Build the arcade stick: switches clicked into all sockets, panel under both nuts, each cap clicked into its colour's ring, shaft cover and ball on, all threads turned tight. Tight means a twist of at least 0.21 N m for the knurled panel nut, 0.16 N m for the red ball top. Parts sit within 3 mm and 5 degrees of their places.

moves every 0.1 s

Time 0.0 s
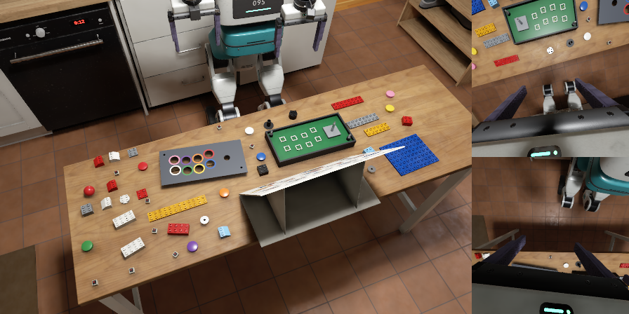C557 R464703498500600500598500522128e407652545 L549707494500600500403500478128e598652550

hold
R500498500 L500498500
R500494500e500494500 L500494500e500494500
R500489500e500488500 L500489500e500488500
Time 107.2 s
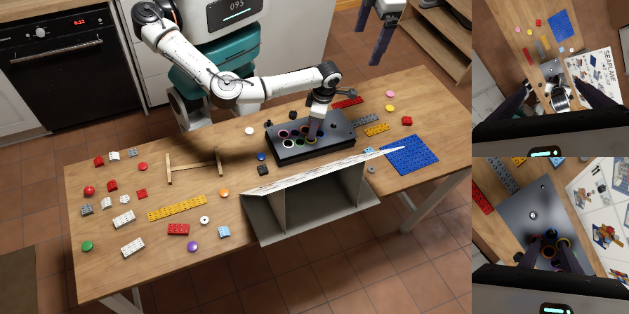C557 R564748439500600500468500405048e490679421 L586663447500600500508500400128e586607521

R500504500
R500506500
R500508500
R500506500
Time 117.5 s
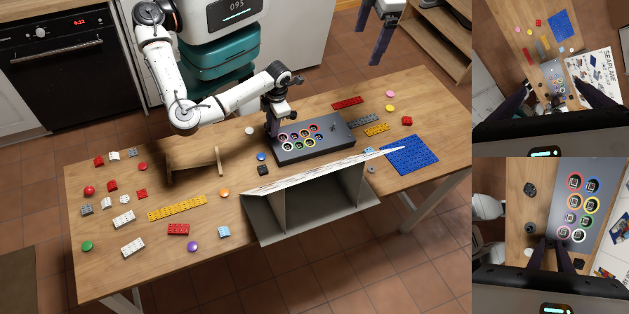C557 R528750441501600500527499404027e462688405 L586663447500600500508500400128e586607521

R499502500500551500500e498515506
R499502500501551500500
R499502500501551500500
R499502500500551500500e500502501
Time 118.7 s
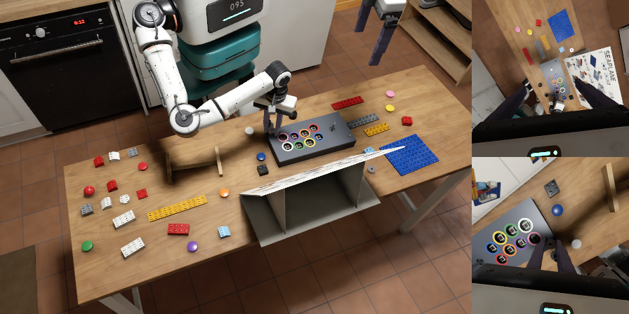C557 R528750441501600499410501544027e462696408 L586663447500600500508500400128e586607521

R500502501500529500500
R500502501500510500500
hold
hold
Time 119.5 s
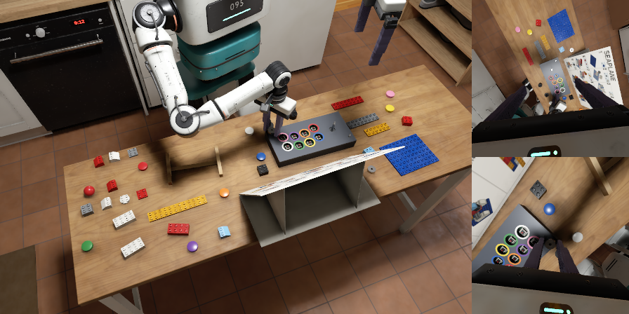C557 R528750441500600500419500559034e461698409 L586663447500600500508500400128e586607521

R500501500
hold
R500500500500488500500
R500500500500467500500
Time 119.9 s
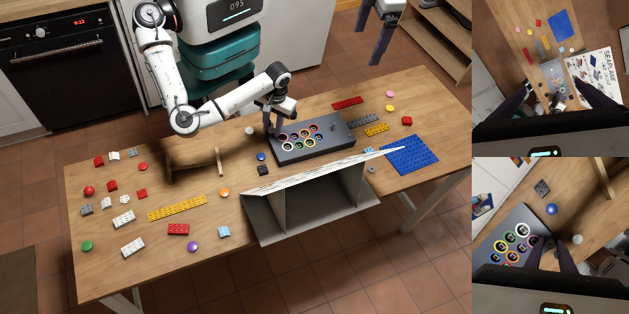C557 R528751441500600500411500546034e461697409 L586663447500600500508500400128e586607521

R500500500500452500500
R500499500500448500500
R500500500499448500500
R500500500500448500500
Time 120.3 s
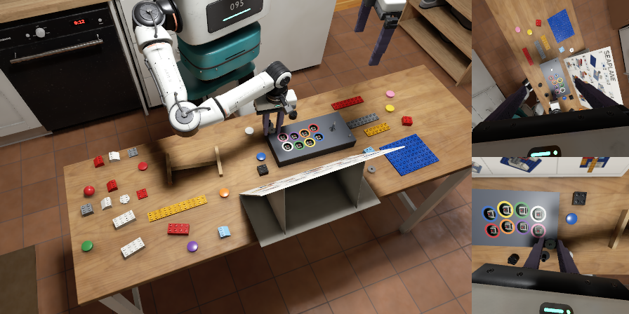C557 R528751441500600499405500470034e462692406 L586663447500600500508500400128e586607521

R500499500500447500500
R500499500500447500500
R500500500500448500500
R500500500500448500500
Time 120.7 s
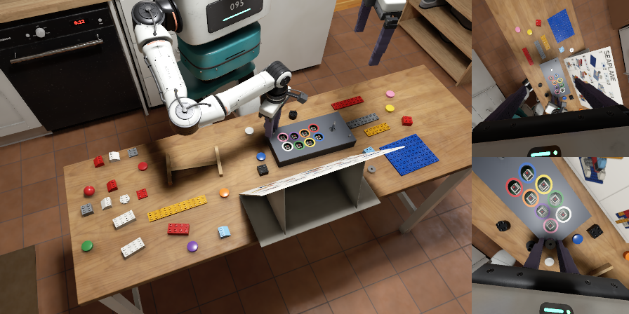C557 R528750441500600500456500410034e463686404 L586663447500600500508500400128e586607521

R500500500500447500500
R500500500500447500500
R500500500500448500500
R500500500500448500500
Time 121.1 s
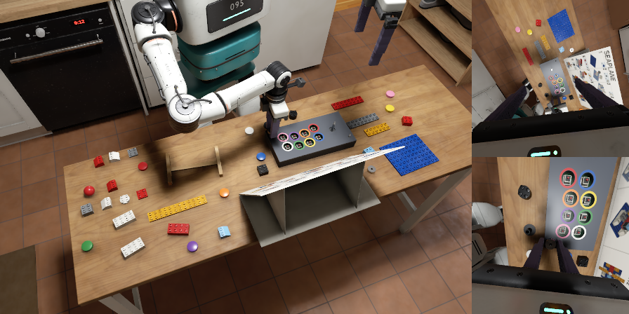C557 R528750441501600500535499406034e463681403 L586663447500600500508500400128e586607521

R500500500500448500500
R500500500500448501500
R500499499500447501500
R500500500500447500500
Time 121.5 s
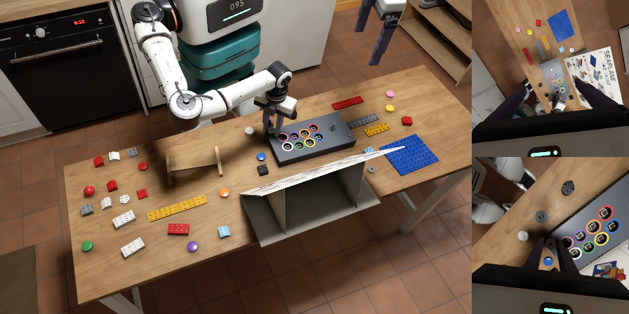C557 R528750441500600500592500461034e464677402 L586663447500600500508500400128e586607521

R500500500500448500500
R499500500500448500500
R500499500500447500500
R500500500500447501500
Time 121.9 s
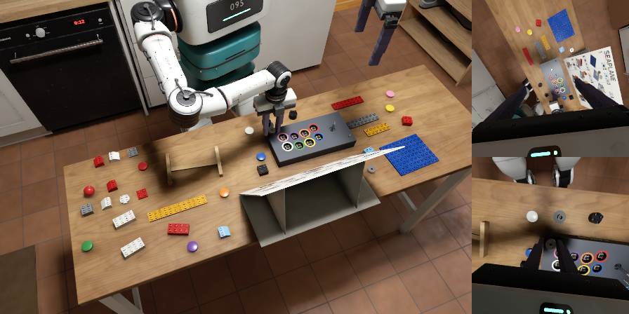C557 R528750441500600500592500539034e464674401 L586663447500600500508500400128e586607521

R501500500500448500500
R501500500500448500500
R499500500500447500500
R500500500500447500500
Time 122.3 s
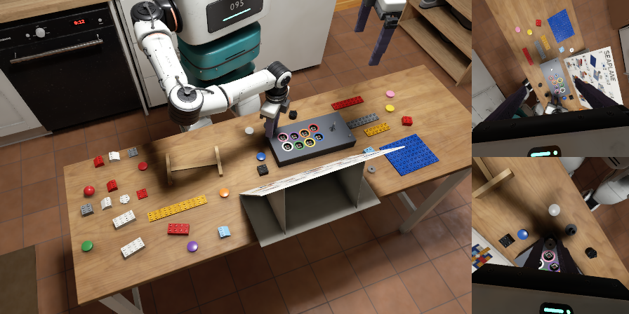C557 R528750441501600500535500594034e465671401 L586663447500600500508500400128e586607521

R500500500499448500500
R500500500499448500500
R500499500500460500500
R500499500500481500500
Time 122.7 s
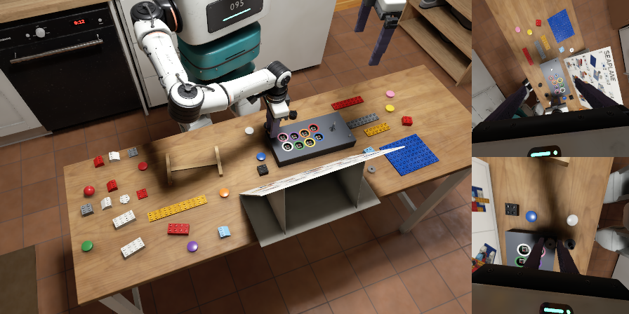C557 R528750441501600500471500596034e466669401 L586663447500600500508500400128e586607521

hold
hold
R500501500500500501466
hold
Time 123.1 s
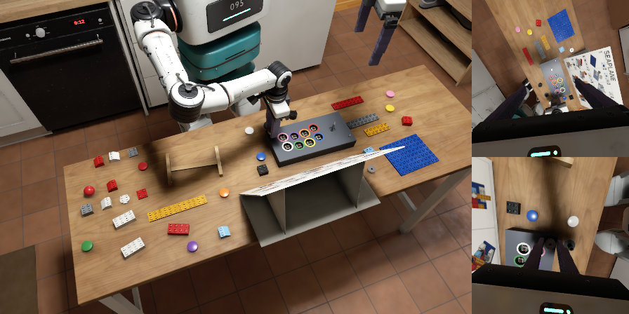C557 R528750441500600500469500595034e466668401 L586663447500600500508500400128e586607521

hold
hold
hold
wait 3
R500500500500523499500
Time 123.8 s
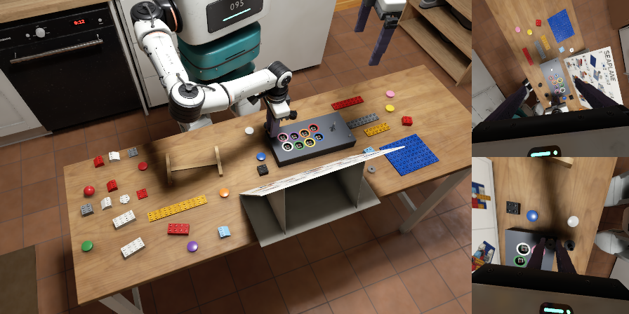C557 R528750441500600500474500597027e466668401 L586663447500600500508500400128e586607521

R500500500500545499500
R500500500500552500500
R500500500500552500500
R500500500500552500500
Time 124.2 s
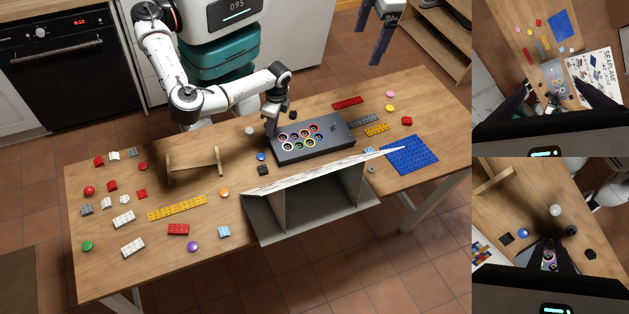C557 R528750441500600499550500586027e465671401 L586663447500600500508500400128e586607521

R500500500500553500500
R500500500500553500500
R500500500500553500500
R500500500500553499500
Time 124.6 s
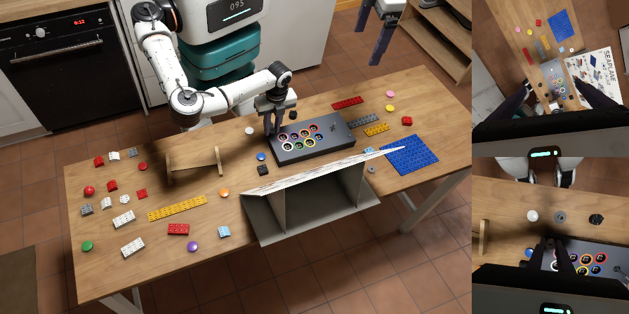C557 R528750441500600499597500523027e465674402 L586663447500600500508500400128e586607521

R500500500500552499500
R500500500501552500500
R500500500501553500500
R499500500500553499500
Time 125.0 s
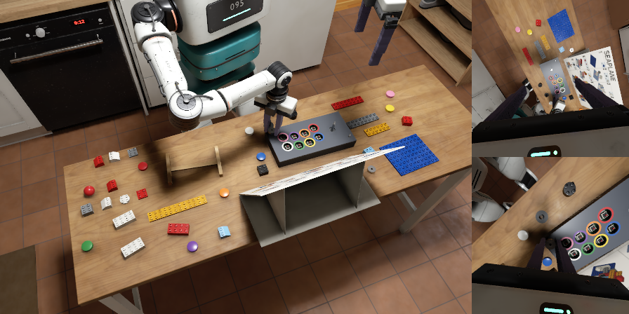C557 R528750441500600500584500445027e464677402 L586663447500600500508500400128e586607521

R499500500500552500500
R499500500500552500500
R499500500500553500500
R499500500500553500500
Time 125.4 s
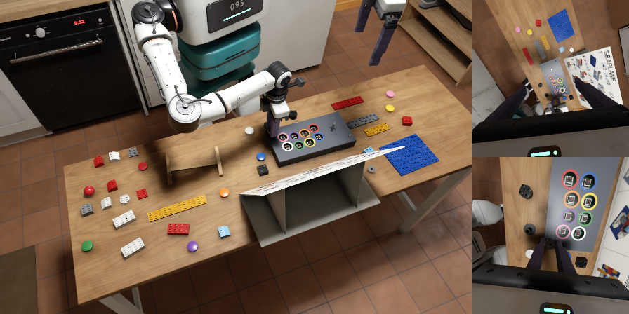C557 R528750441500600500518500402027e463681403 L586663447500600500508500400128e586607521

R499500500500552500500
R499500500500552500500
R499500500500553500500
R499500500500553500500
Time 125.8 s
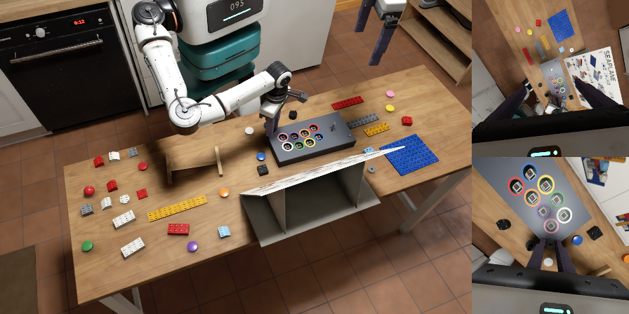C557 R528750441500600499442500419027e463686404 L586663447500600500508500400128e586607521

R499500500500552500500
R499500501501552500500
R499500501501553500500
R499500501500553500500
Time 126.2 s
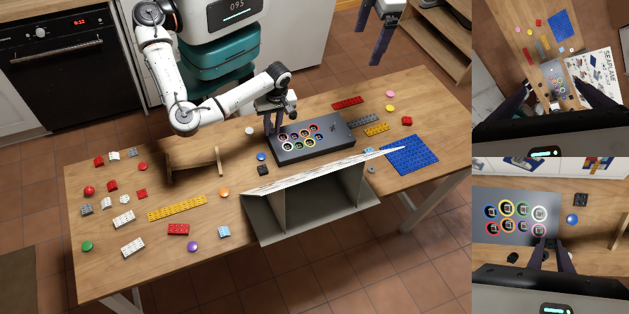C557 R528750441500600500401500486027e462691406 L586663447500600500508500400128e586607521

R499500501500552500500
R500500501500552500500
R500500501501549500500
R500500501501530500500
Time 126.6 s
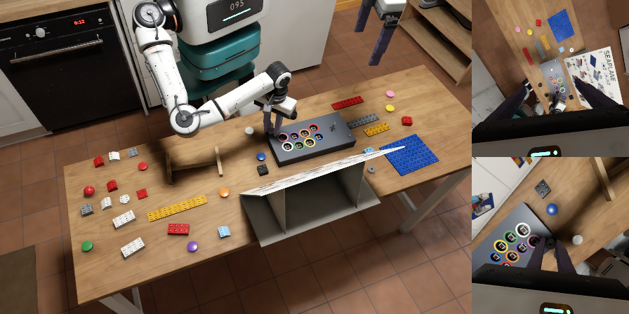C557 R528750441500600500417500556027e462697409 L586663447500600500508500400128e586607521

R500500500500510500500
hold
hold
R500500500500500500510
R500500501500500500507
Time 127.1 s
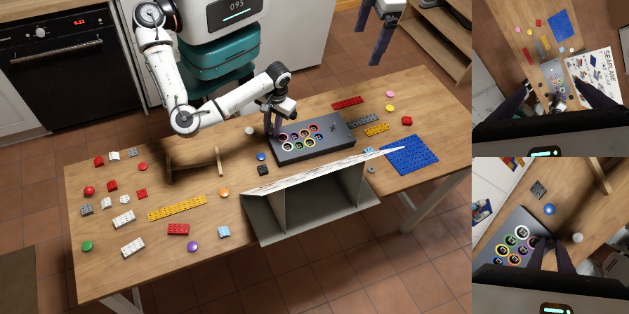C557 R528750441500600500419500559027e462697409 L586663447500600500508500400128e586607521

hold
hold
R500500500500496500500
R500500499500478500500
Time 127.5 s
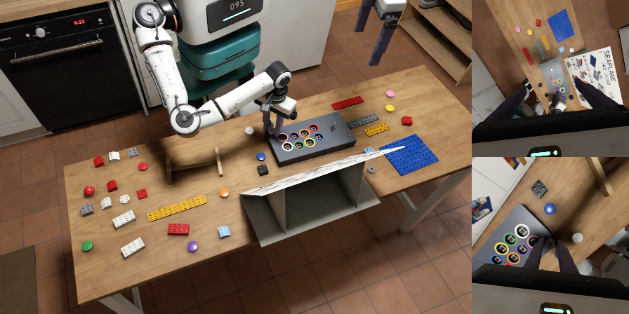C557 R528751441500600500415500553034e462697409 L586663447500600500508500400128e586607521

R500500499500458500500
R500500500500449500500
R500500500500447500500
R500500500500447500500
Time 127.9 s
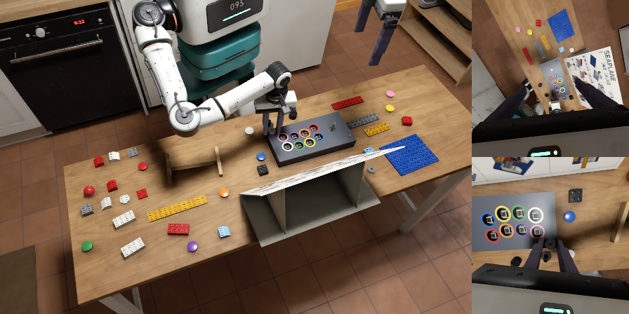C557 R528751441500600500402500479034e462692406 L586663447500600500508500400128e586607521

R500499500500448500500
R500499500500448500500
R500500500500448500500
R500500500500448500500
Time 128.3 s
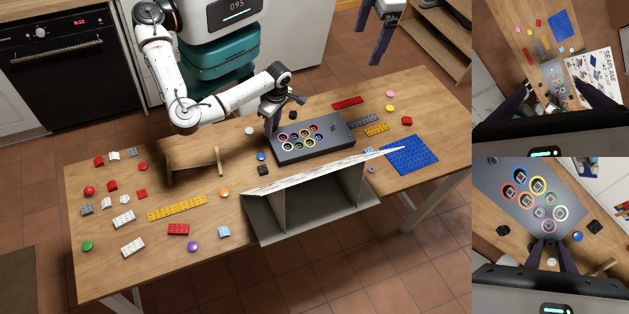C557 R528751441500600500447500415034e463686404 L586663447500600500508500400128e586607521

R500500500500447500500
R500500500500447500500
R500500500500448500500
R500500500500448500500
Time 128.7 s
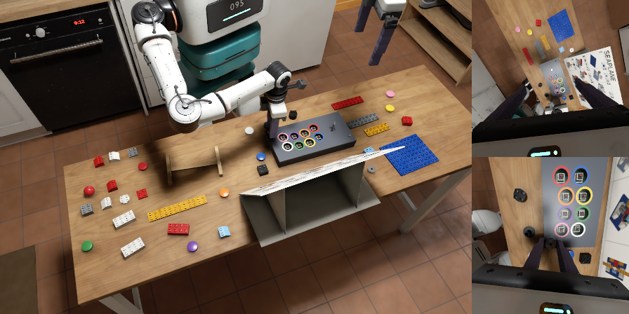C557 R528751441501600499525499403034e463682403 L586663447500600500508500400128e586607521

R500499500500448500500
R500500500500447501500
R500500500500447501500
R500500500500448500500
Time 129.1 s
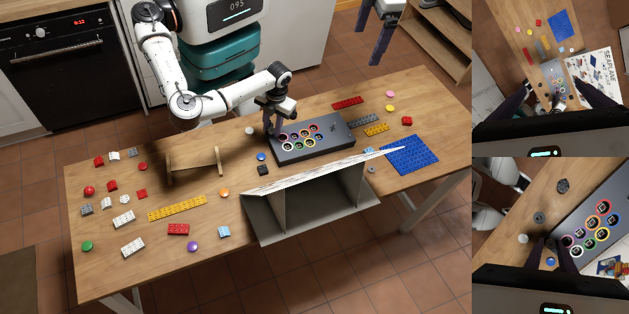C557 R528750441500600500587500451034e464678402 L586663447500600500508500400128e586607521

R500499500500448500500
R499500500500447500500
R501500500500447500500
R500500500500448501500
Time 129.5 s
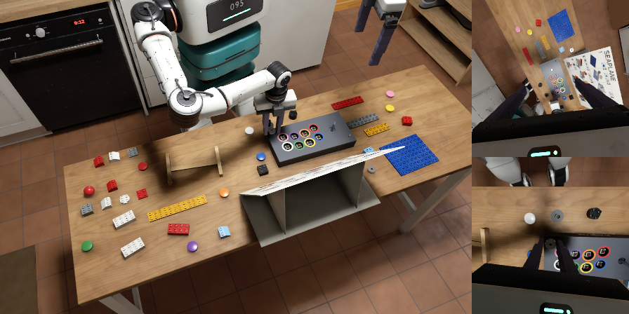C557 R528750441500600500595500530034e465674401 L586663447500600500508500400128e586607521

R500500500500448501500
R500499500500448500500
R500500500500447500500
R500500500500447500500
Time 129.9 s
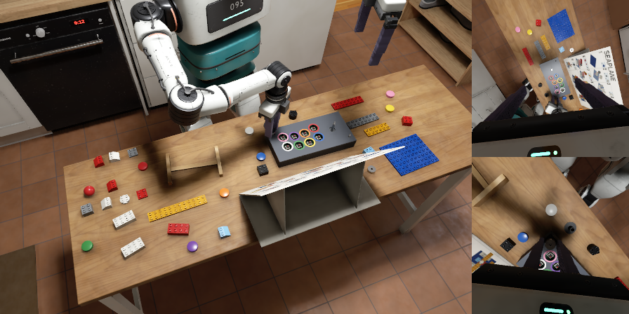C557 R528750441500600500544500590034e465671401 L586663447500600500508500400128e586607521

R500500500500448500500
R500500500500448500500
R500500500500451500500
R500499500500470500500
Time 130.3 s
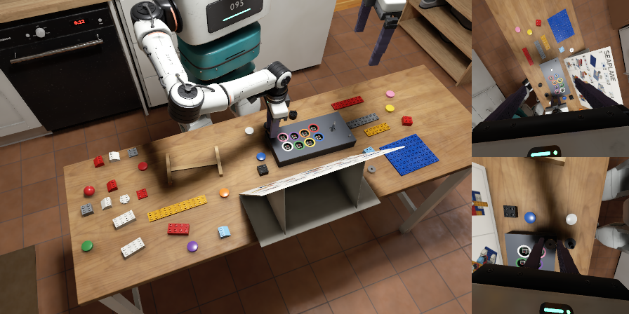C557 R528750441500600500473500596034e466669401 L586663447500600500508500400128e586607521

R500500500499490500500
R500500500
R500500500500500500466
hold
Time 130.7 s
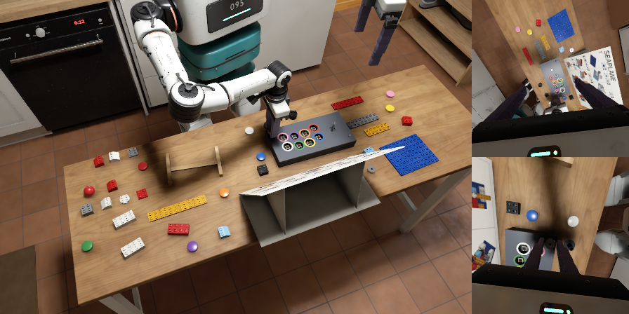C557 R528750441500600500469501595034e466668401 L586663447500600500508500400128e586607521

hold
hold
hold
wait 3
R500500500500523500500
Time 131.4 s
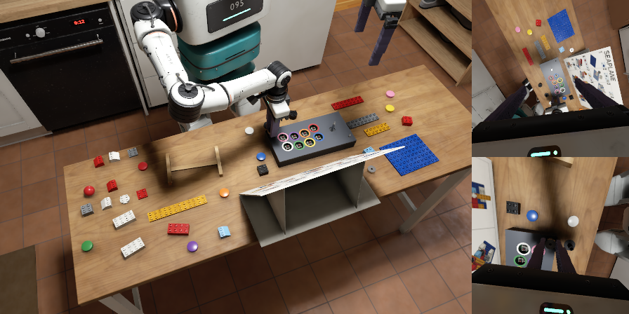C557 R528750441500600500469501595026e466668401 L586663447500600500508500400128e586607521

R500500500500545500500
R500500500500552500500
R500500500500552500500
R500500500501552500500
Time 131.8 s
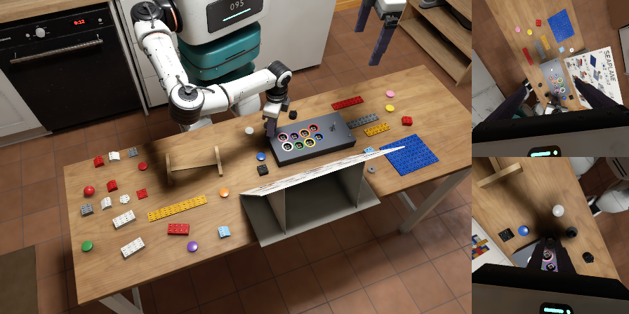C557 R528750441500600499542501591026e466671401 L586663447500600500508500400128e586607521

R500500500501553500500
R500500500500553500500
R500500500500552499500
R500500500500552499500
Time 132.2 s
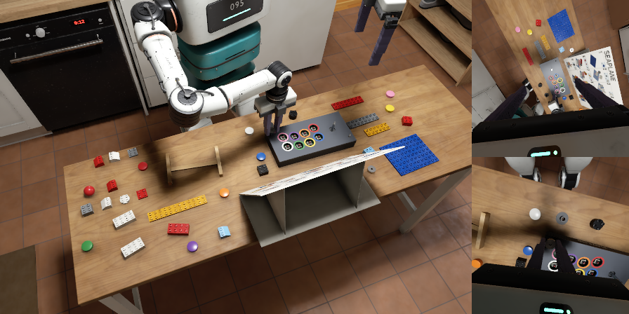C557 R528750441500600500594500533026e465674401 L586663447500600500508500400128e586607521

R500500500500553500500
R500500500500553500500
R500500500500553500500
R499500500500552500500
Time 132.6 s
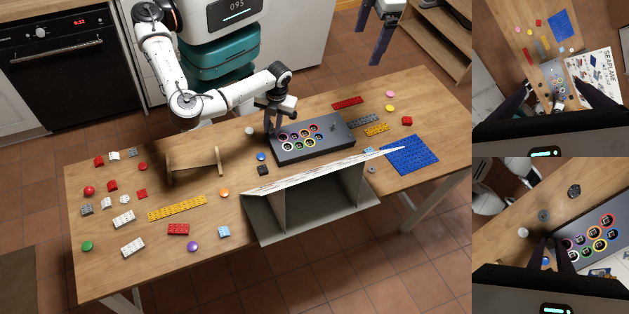C557 R528750441500600499589500454026e465677402 L586663447500600500508500400128e586607521

R499500500500552499500
R499500500500553499500
R499500500500553500500
R499500500500552500500
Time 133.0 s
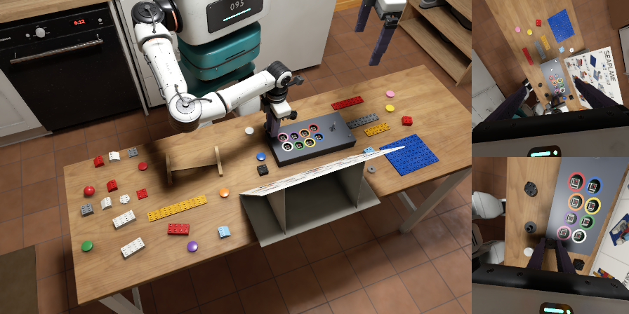C557 R528750441500600500528499404026e464681403 L586663447500600500508500400128e586607521

R499501500500552500500
R499501500500553500500
R499501500500553500500
R499501500500552500500
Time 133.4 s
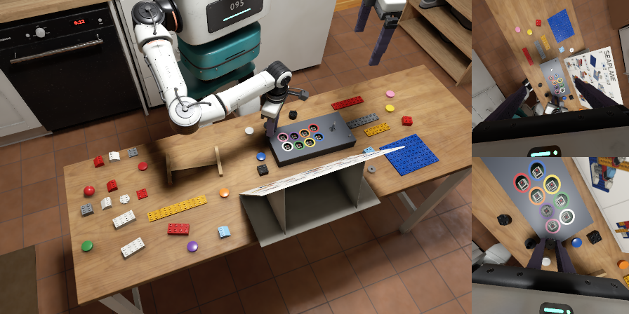C557 R528750441500600499459500409026e463685404 L586663447500600500508500400128e586607521

R499501500500552500500
R499501500501553500500
R499501500501553500500
R499501500500553500500
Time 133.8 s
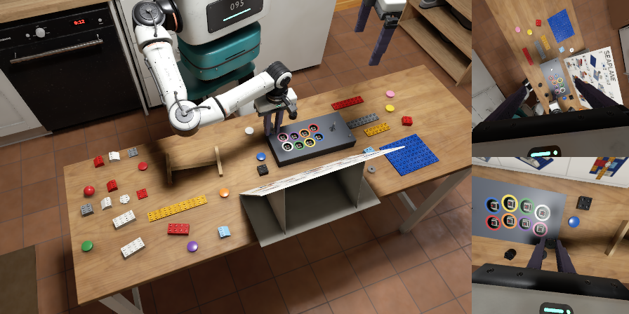C557 R528750441500600500403500476026e462691406 L586663447500600500508500400128e586607521

R500501500500552500500
R500501500500552500500
R500501500500549500500
R500501500500530500500
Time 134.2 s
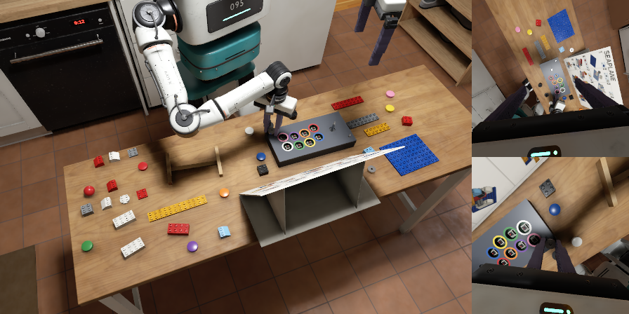C557 R528750441500600500414500551026e462696408 L586663447500600500508500400128e586607521

R500501500500510500500
hold
hold
R500501500500500500510
R500501500500500500508
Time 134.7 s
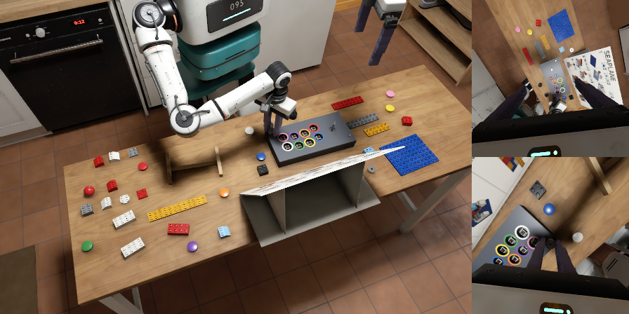C557 R528750441500600500420500560026e462697409 L586663447500600500508500400128e586607521

hold
hold
R500500500500496500500
R500499500500477500500
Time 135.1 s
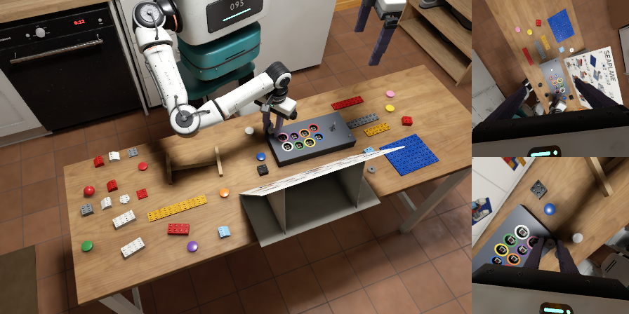C557 R528751441500600500416500554034e462697409 L586663447500600500508500400128e586607521

R500499500500457500500
R501500500500449500500
R500500501500448500500
R500500500500447500500
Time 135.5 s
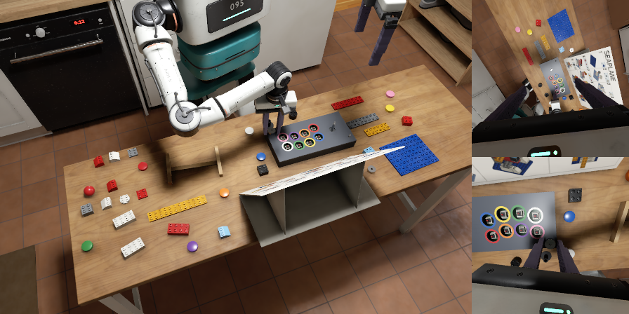C557 R528751441500600500402500479034e462691406 L586663447500600500508500400128e586607521

R500500500500447500500
R500500500500448500500
R500500500500448500500
R500500500500447500500
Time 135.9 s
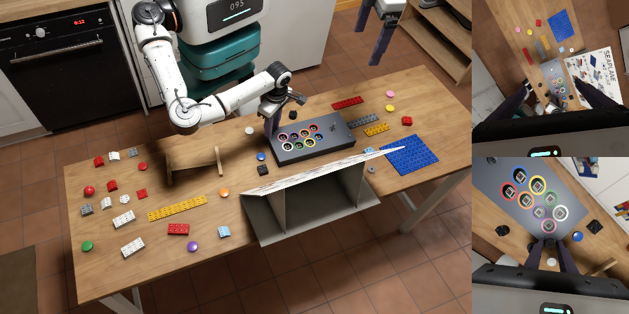C557 R528751441500600499447499415034e463686404 L586663447500600500508500400128e586607521

R500499500501447500500
R500500500500448500500
R500500500500448500500
R500500500500448500500
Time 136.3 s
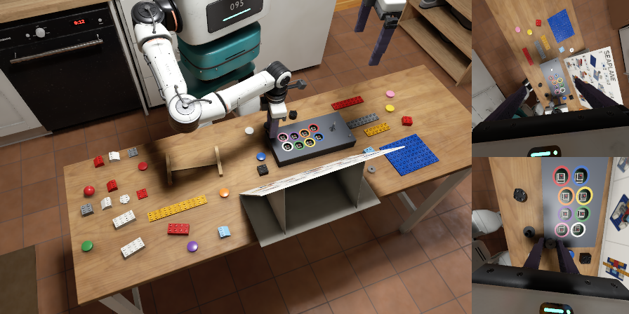C557 R528751441500600500525499403034e463681403 L586663447500600500508500400128e586607521

R500500500500448500500
R500500500500447501500
R500499500500447501500
R500500500500448500500
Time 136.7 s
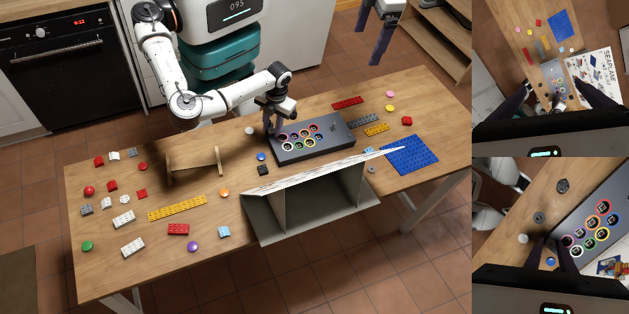C557 R528750441500600500587500451034e464677402 L586663447500600500508500400128e586607521

R500500500500448500500
R500500500500447500500
R501500500500447500500
R500500500500448501500
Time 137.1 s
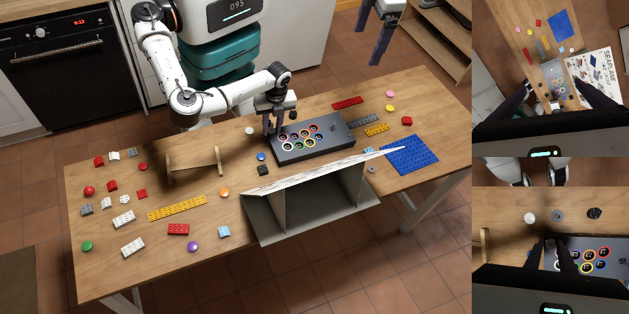C557 R528751441500600500595500530034e465674401 L586663447500600500508500400128e586607521

R500500500500448501500
R500500500500448500500
R500500500500447500500
R500500500500447500500
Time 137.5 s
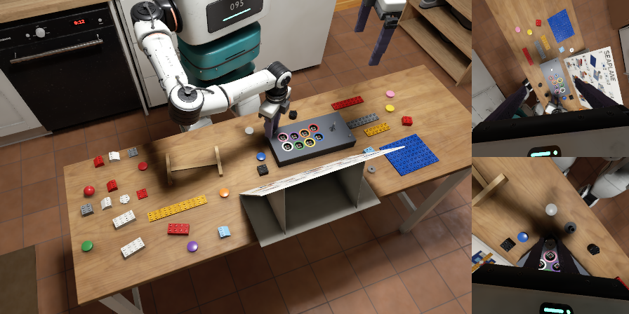C557 R528751441500600500544500590034e465671401 L586663447500600500508500400128e586607521

R500500500500448500500
R500500500500448500500
R500500500500451500500
R500500500500470500500
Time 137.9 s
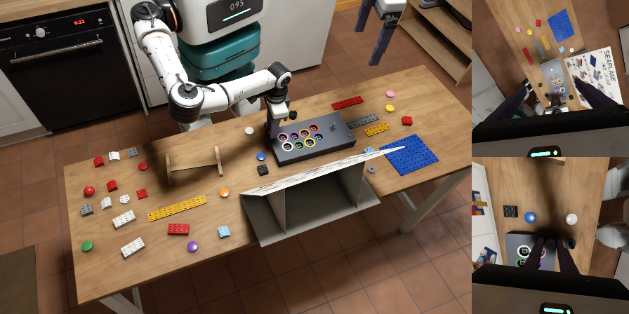C557 R528751441500600500473500596034e466669401 L586663447500600500508500400128e586607521

R500500500499490500500
hold
R500500500500500500466
hold
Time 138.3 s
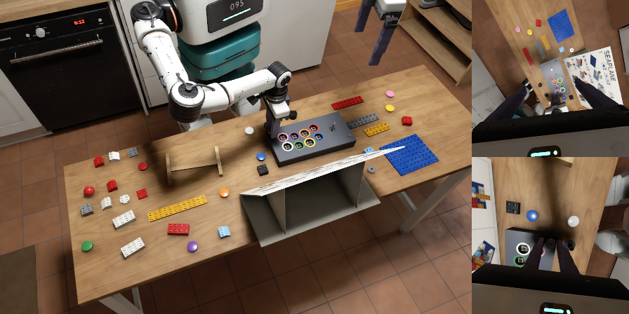C557 R528751441501600500469501595034e466668401 L586663447500600500508500400128e586607521

hold
hold
hold
hold
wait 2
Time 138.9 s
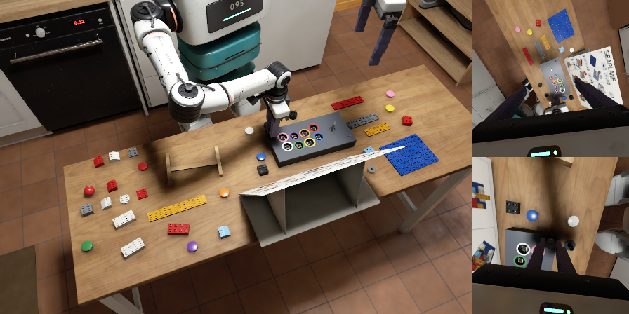C557 R528751441501600500469500595026e466668401 L586663447500600500508500400128e586607521

R500500500500523500500
R500500500500545500500
R500500500500552500500
R500500500500552500500
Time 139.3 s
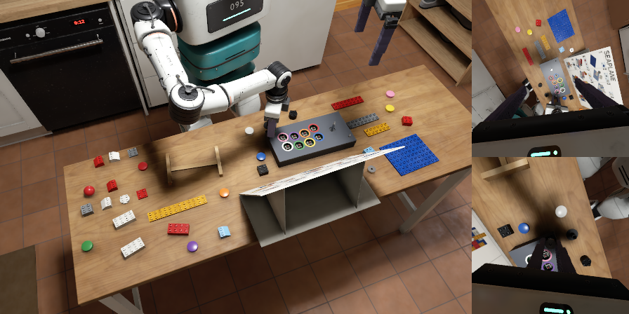C557 R528751441500600499532500595026e466670401 L586663447500600500508500400128e586607521

R500500500500552500500
R500500500501553500500
R500500500501553500500
R500500500500552500500
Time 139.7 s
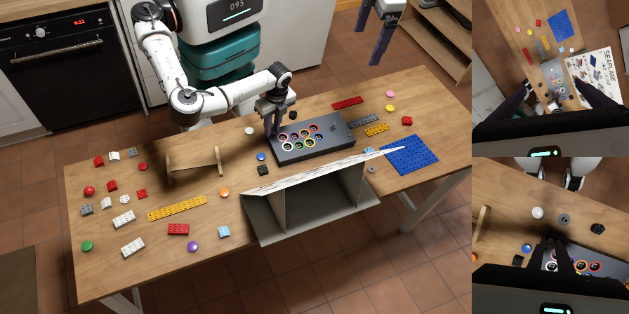C557 R528751441500600500591500542026e465673401 L586663447500600500508500400128e586607521

R500500500500552500500
R500500500500553499500
R500500500500553499500
R500500500500552500500
